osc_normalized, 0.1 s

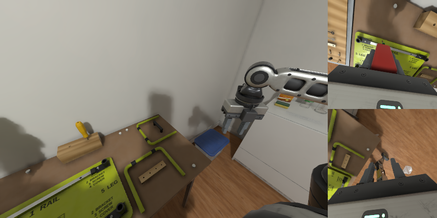R 279 -400 266, 0 0 -100, -52 -85 0, 46. L 496 426 233, 1 0 -100, 28 -96 0, 42. Base. Head -26 34. Camera 120 -38 561, 75 -36 -55, -43 -90 0

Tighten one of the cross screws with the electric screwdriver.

[0.000, 0.000, 0.000, 0.000, 0.000, 0.000, 0.16, -0.100, 0.125, -0.034, 0.000, 0.000, 0.000, 0.97, 0.000, 0.000, 0.000, 0.000, 0.000]
